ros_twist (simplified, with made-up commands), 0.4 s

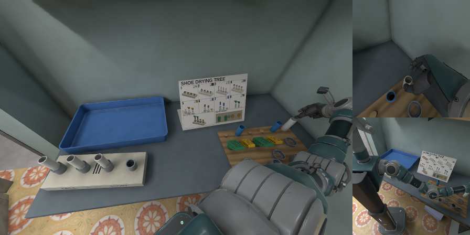R 88 -874 969, 42 1 -91, -1 -100 -2, 46, tips 15 16 124, 23 78 126, 6 77 125, -10 40 66, -21 39 60. Base. Head -37 48. Camera 112 -55 1476, 53 -40 -75, -60 -80 0

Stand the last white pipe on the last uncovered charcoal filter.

twist: {linear: {x: -0.005, y: -0.005, z: -0.032}, angular: {x: 0.00, y: 0.00, z: 0.00}}
gripper: {position: 0.046}
thumb: {thumb_x: 0.000, thumb_y: 0.000, thumb_z: 0.000}
index: {index_x: 0.000, index_y: 0.000, index_z: 0.000}
middle: {middle_x: 0.000, middle_y: 0.000, middle_z: 0.000}
ring: {ring_x: 0.000, ring_y: 0.000, ring_z: 0.000}
little: {little_x: 0.000, little_y: 0.000, little_z: 0.000}
cmd_vel: {linear: {x: 0.000, y: 0.000}, angular: {z: 0.000}}
head: {pan: 0.00, tilt: 0.00}
